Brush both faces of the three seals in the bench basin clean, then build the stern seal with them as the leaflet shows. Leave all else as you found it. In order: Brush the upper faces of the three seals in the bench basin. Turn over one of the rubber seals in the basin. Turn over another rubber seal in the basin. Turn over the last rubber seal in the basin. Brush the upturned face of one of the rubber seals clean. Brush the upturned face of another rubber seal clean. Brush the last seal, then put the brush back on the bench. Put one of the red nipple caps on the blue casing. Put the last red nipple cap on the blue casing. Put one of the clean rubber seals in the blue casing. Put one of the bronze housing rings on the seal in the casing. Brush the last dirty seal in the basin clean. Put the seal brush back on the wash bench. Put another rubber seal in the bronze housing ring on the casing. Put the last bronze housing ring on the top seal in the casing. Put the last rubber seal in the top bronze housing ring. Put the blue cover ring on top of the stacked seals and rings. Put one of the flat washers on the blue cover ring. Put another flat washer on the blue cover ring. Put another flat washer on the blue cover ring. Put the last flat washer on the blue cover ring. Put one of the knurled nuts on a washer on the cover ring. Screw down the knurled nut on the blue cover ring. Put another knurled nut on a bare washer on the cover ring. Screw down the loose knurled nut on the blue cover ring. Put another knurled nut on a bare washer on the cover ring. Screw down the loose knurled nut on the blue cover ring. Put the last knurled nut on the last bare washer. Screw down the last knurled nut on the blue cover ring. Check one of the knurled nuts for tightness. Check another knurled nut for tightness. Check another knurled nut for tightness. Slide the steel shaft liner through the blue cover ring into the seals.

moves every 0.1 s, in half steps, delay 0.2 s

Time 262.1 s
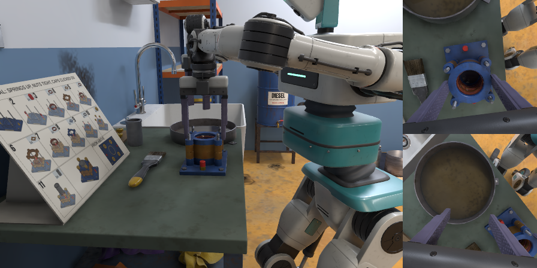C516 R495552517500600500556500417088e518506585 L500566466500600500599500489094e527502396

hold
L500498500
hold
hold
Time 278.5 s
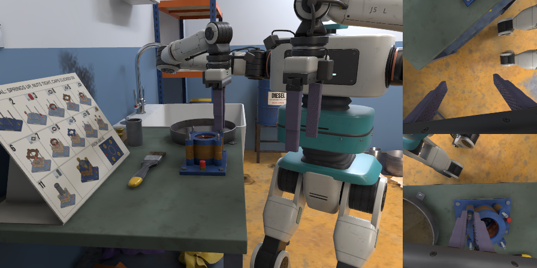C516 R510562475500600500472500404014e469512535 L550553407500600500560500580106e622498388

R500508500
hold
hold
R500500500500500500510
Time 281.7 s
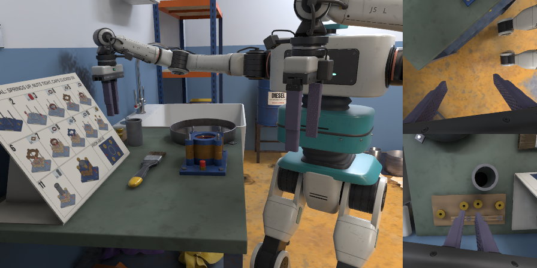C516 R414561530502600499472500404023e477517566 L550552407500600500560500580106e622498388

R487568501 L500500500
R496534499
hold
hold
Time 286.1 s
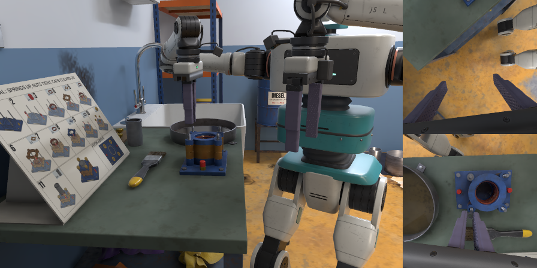C516 R490557478499600500472500404014e471514547 L550553407500600500560500580106e621498388

hold
hold
hold
R499502501
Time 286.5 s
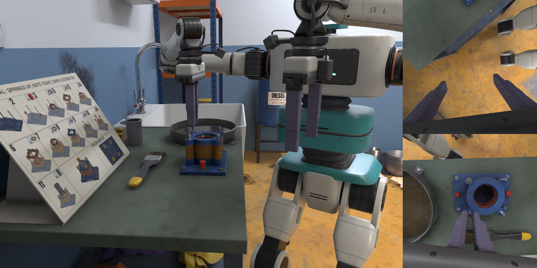C516 R491558477500600500472500404014e470514546 L550553407500600500560500580106e621498388

R497506503
R499508501
R500510500
R500512500
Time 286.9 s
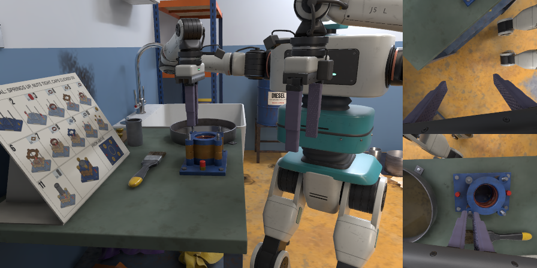C516 R490559478500600500472500404014e470514546 L550553407500600500560500580106e621498388

R500512500
R500512500
R500510500
R500510500
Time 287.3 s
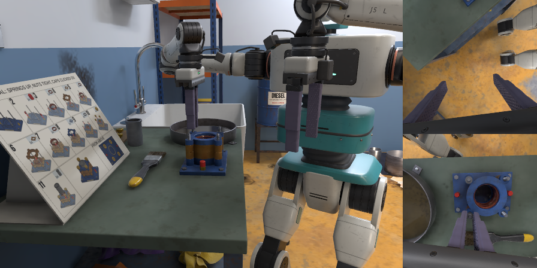C516 R490561477500600500472500404014e471515547 L550553407500600500560500580106e621498388

R500512500
hold
hold
hold
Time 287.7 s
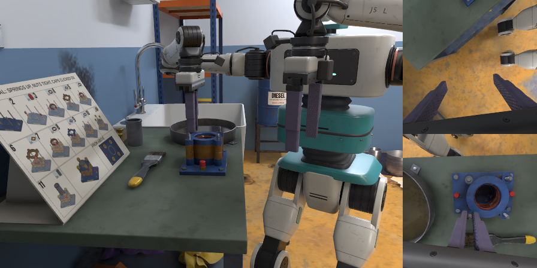C516 R490564478500600500472500404014e471516547 L550553407500600500560500580106e621498388

R500500500500498500510
R500500500500498500509
hold
hold
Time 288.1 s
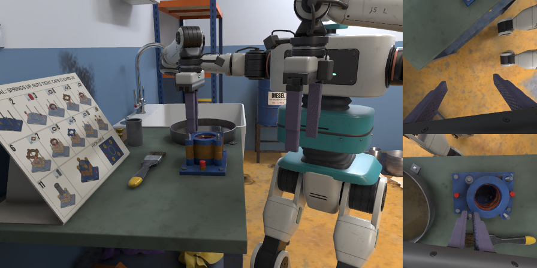C516 R490564478500600500473500404014e471516547 L550553407500600500560500580106e621498388

hold
hold
R497484503
R491448508
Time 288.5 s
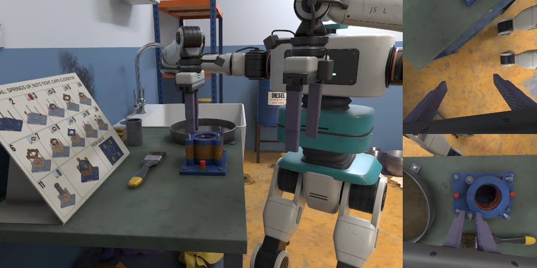C516 R490564478500600500473500404023e471516547 L550553407500600500560500580106e621498388

R476434521
R448460544
R425492564
R417506569
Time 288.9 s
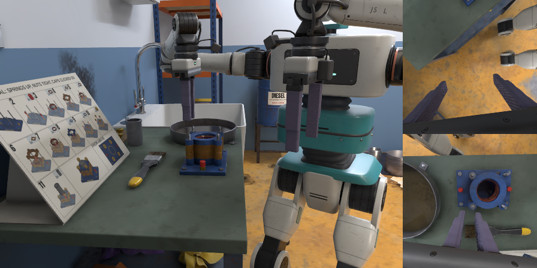C516 R486553481500600499473499404023e471514548 L550553407500600500560500580106e621498388

R415508565
R415510559
R413510556
R410508551
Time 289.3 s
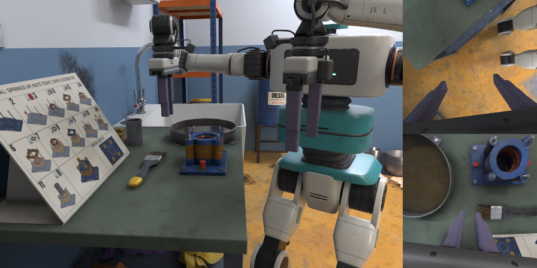C516 R468554496500600499473499404023e476516563 L550553407500600500560500580106e622498388

R407508548
R407508545
R406508541
R402508536
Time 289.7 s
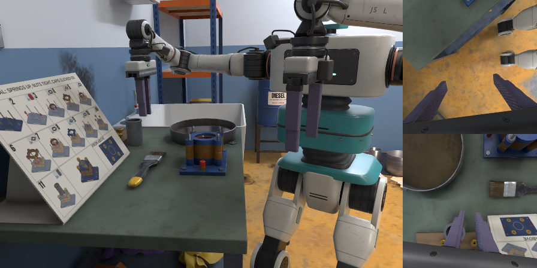C516 R448556507501600499473500404023e479517570 L550553407500600500560500580106e622498388

R400510532
R399510528e481490460 Le500500500
R398512526
R398518521
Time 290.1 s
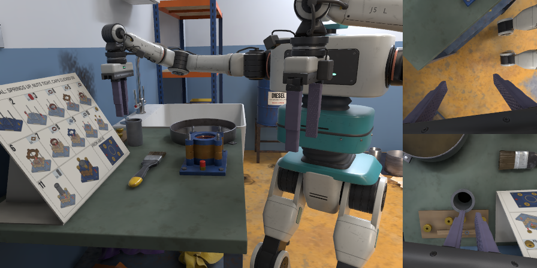C516 R426558516501600499473500404023e477517566 L550553407500600500560500580106e622498388

R415540515
R448572506
R476580501
R493552498
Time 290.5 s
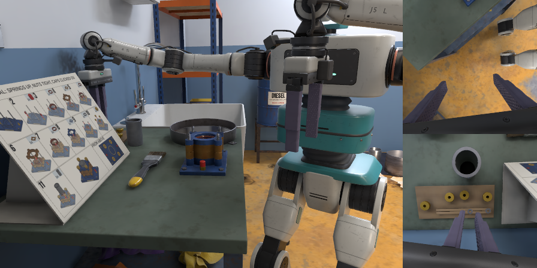C516 R407565520501600499473500404023e472515554 L550553407500600500560500580106e622498388

R499520499
hold
hold
R500522497
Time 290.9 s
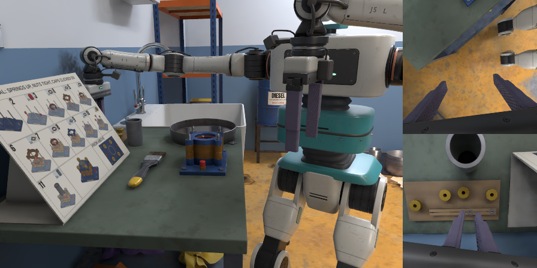C516 R406575521500600500473500404023e472518554 L550553407500600500560500580106e621498388

R500542497
R499534499
R500516500
hold
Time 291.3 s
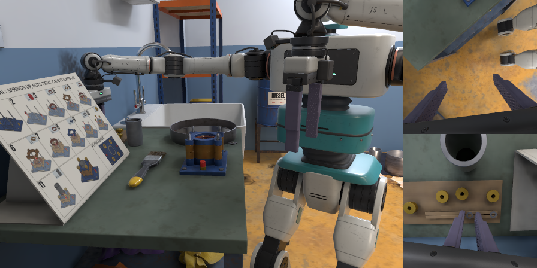C516 R406581520500600500473500404023e472520554 L550553407500600500560500580106e621498388

hold
R500504500501502499477
hold
hold
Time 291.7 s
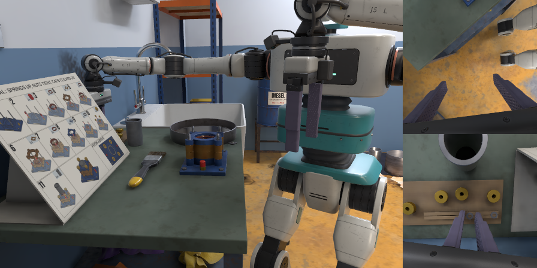C516 R406581520499600500472500404023e472520554 L550553407500600500560500580106e621498388

hold
hold
hold
hold
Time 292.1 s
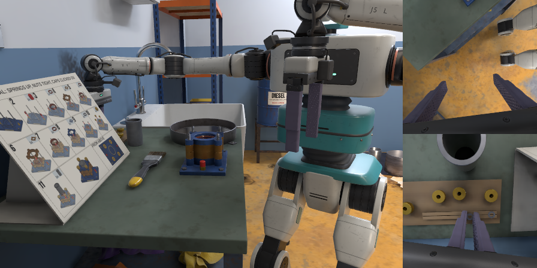C516 R406581520500600500472500404014e472520554 L550553407500600500560500580106e621498388

hold
R508460500
R520416495
R540404484
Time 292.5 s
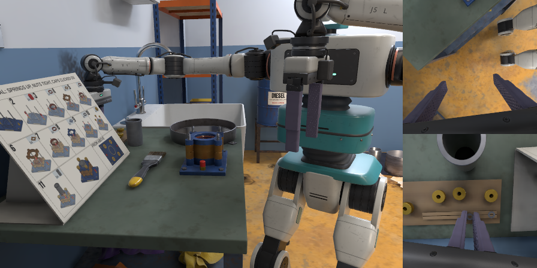C516 R406581520500600500472500404014e472520554 L550553407500600500560500580106e621498388

R558418477
R570432472
R578440466
R586446459
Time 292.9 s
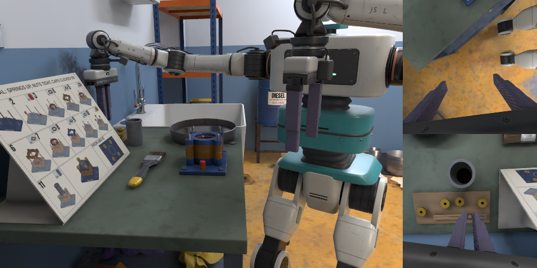C516 R416561516499600500472500404014e474516558 L550553407500600500560500580106e621498388

R587454455e506488509
R587460452e504476504
R589466448e503472497
R590476444e499478490
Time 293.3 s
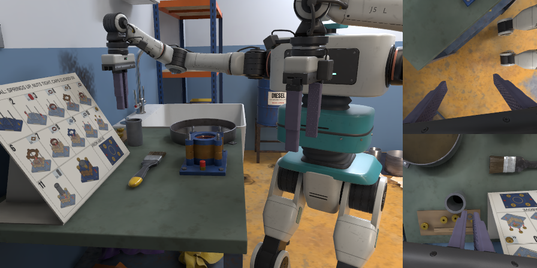C516 R434549507498600501472500404014e475515561 L550552407500600500560500580106e621498388

R589482442e496484484
R587490441
R587496438
R586504436
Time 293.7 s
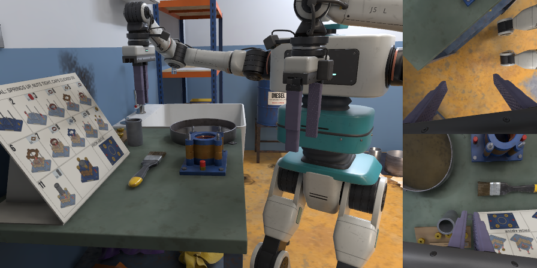C516 R453544495499600501472500404014e475510560 L550552407500600500560500580106e621498388

R586508436
R586514436
R585518435
R585522435e492482446
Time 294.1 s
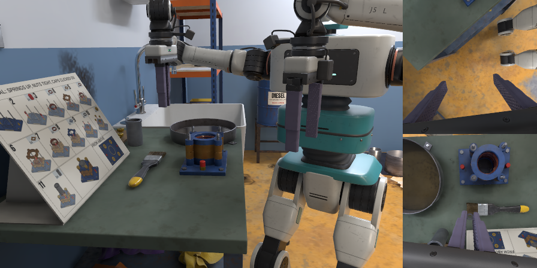C516 R472545481499600501472500404014e473507552 L550552407500600500560500580106e621498388

R585526438e495480441
R583528439e497486436
R585530441e500490428
R586530442e504492424
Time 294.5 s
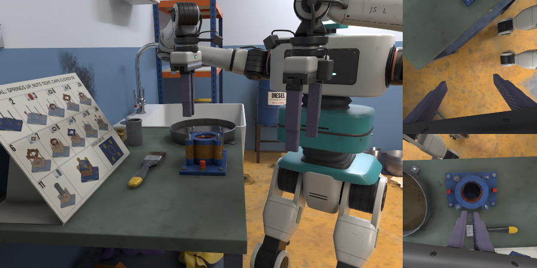C516 R490550468499600501472501404014e471503538 L550552407500600500560500580106e621498388

R579528449e507492429
R547522468
R514514489
hold
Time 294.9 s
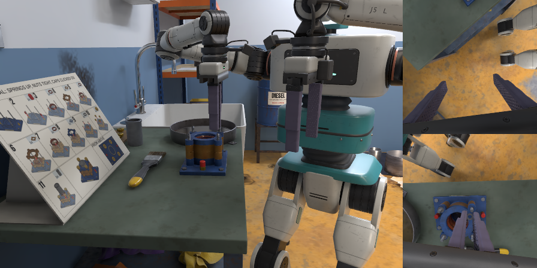C516 R508557456499600501472501404014e472501521 L550552407500600500560500580106e621498388

hold
hold
hold
R500502500
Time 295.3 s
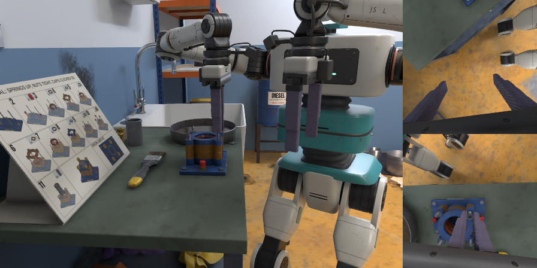C516 R508558455500600500472500404014e472501520 L550553407500600500560500580106e621498388

R500506500
R500508500
R499510499
R500512500
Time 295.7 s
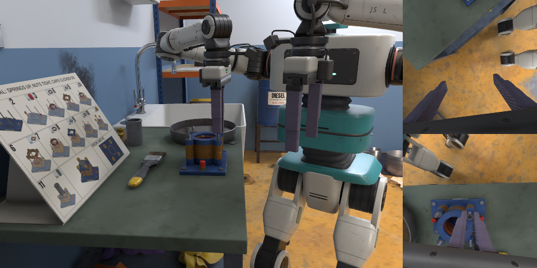C516 R508559455500600500472500404014e472501520 L550553407500600500560500580106e621498388

R500512500
R500512500
R500510500
R500510500
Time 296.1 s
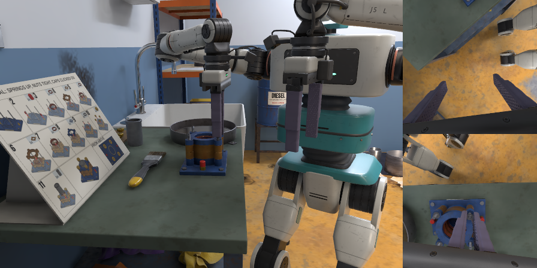C516 R508561455500600500472500404014e472502520 L550553407500600500560500580106e621498388

R500512500
R500508500
hold
hold
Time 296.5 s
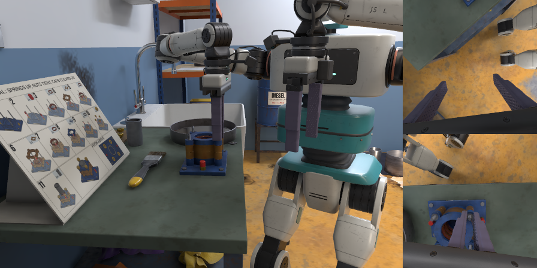C516 R508564455500600500472500404014e471503520 L550553407500600500560500580106e621498388

hold
R500500500500498500510
R500500500500498500509
hold
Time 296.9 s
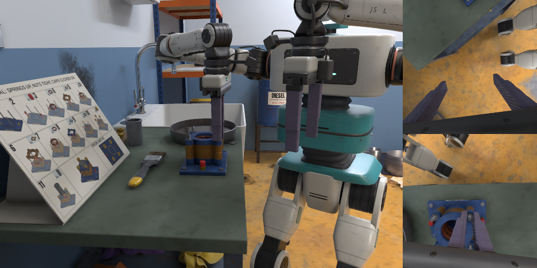C516 R508564455500600500472500404014e471504520 L550553407500600500560500580106e621498388

hold
hold
hold
R500498500
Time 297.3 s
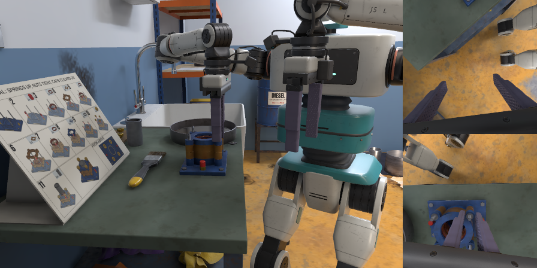C516 R508564455500600500473500404024e471504520 L550553407500600500560500580106e621498388

R494466508
R487428518500500500508
R470434540
R451464564500498500514
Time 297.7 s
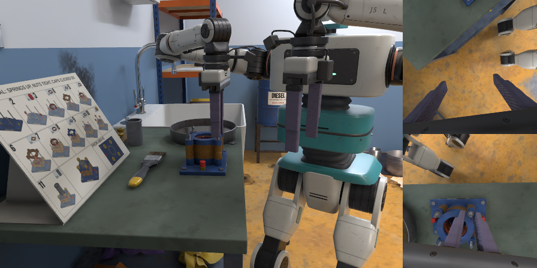C516 R507558456500600500473500404023e471503521 L550553407500600500560500580106e621498388

R438484577500496500500
R434494578500496500506e503518598
R432498577500496500500
R429500577501496501505
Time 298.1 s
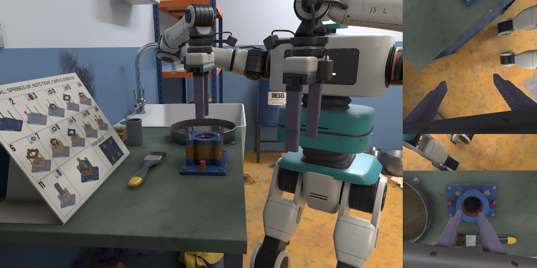C516 R496550471500600499474499403043e471503536 L550553407500600500560500580106e622498388

R427504574
R424506571503498500505
R421506568503496500500
R420506566501496501503
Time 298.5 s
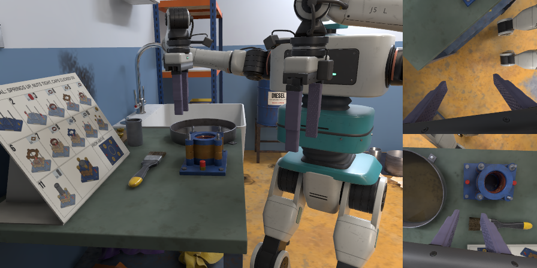C516 R480551487500600499477499403053e474509556 L550553407500600500560500580106e622498388

R420508564
R417510561501498501503
R416512556500496503500
R413514554500496503500
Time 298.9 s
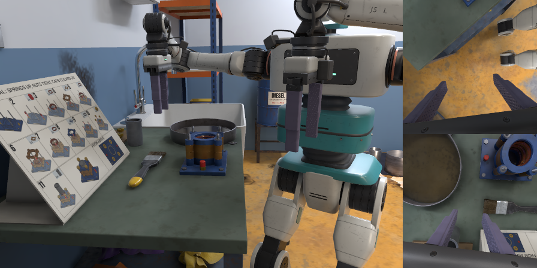C516 R463552502501600499479499402059e478514568 L550552407500600500560500580106e622498388

R410518551501496501500
R409522544501496501505
R407526537500496503500
R406530529500496503503
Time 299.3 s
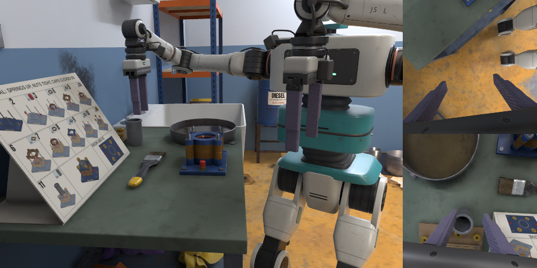C516 R443556514501600499482499402064e481516573 L550553407500600500560500580106e622498388

R409534518500496503500
R412538507501496504500
R418542493501496504500e477488450
R425544480500496503505e476486440
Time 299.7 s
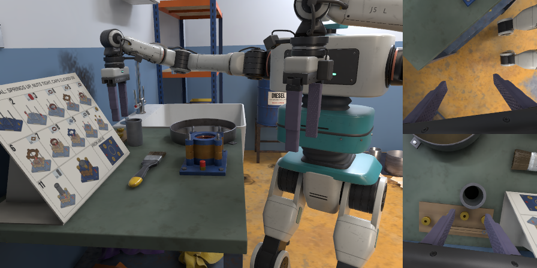C516 R424563520501600499486499401067e478516569 L550553407500600500560500580106e622498388

R433538465500496503500
R441534457
R464526465501498504500
R486516483
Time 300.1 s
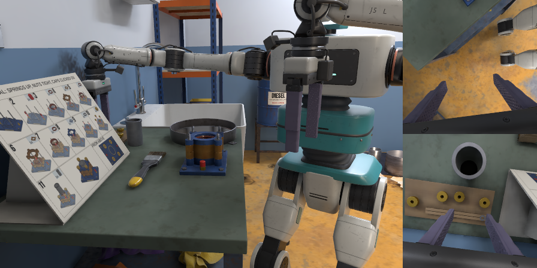C516 R408572516502600499489499401072e473514555 L550553407500600500560500580106e622498388

R494506494
R497502497
hold
hold
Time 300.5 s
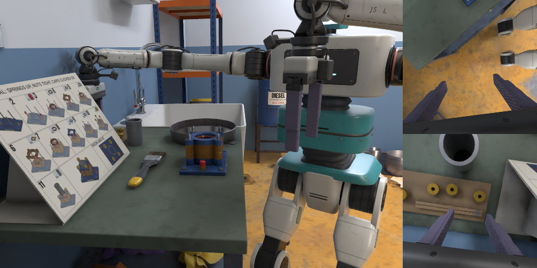C516 R405575513500600499489499401072e471514548 L550552407500600500560500580106e622498388

R503512500500500500490
R503524500
R501528501
R500524500
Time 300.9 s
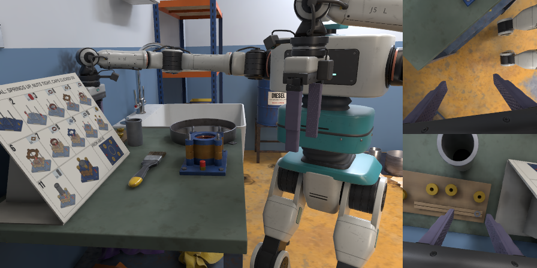C516 R405577512500600499489499401072e471514549 L550553407500600500560500580106e621498388

R500518500500502500500
R499510499
hold
hold
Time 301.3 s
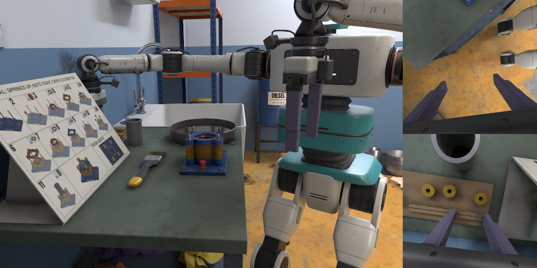C516 R405581513500600499489499401062e471516549 L550553407500600500560500580106e621498388

R501504499500500500460
R501504499500500500460
R500504500499500499460
hold
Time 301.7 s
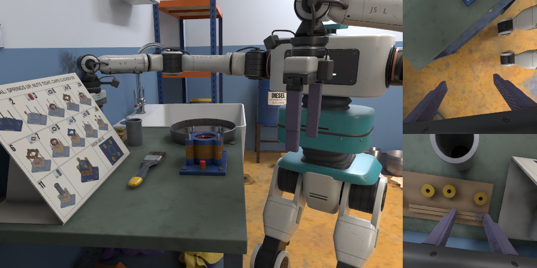C516 R405581512500600500488500401062e471516549 L550553407500600500560500580106e621498388

R500504500500500500460
R500504500500500500463
R500504497
hold
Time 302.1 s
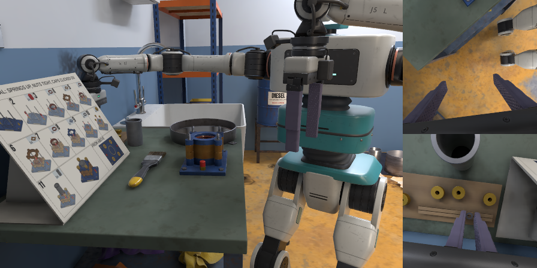C516 R405581513500600500488500401015e471516549 L550552407500600500560500580106e621498388

hold
hold
R501504504
R501504510
